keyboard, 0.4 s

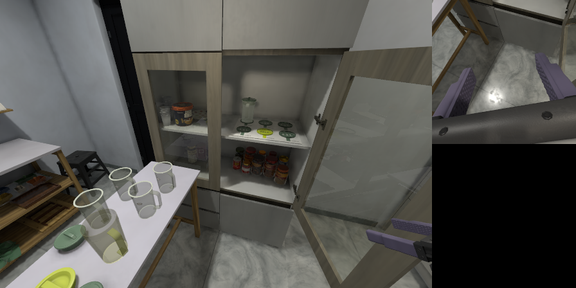R 366 320 205, -25 64 73, 95 0 32, 74. Base. Head 14 29. Camera 1472, 0 48 88, 100 0 0

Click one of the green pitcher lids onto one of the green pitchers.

B 18 -17 4.3
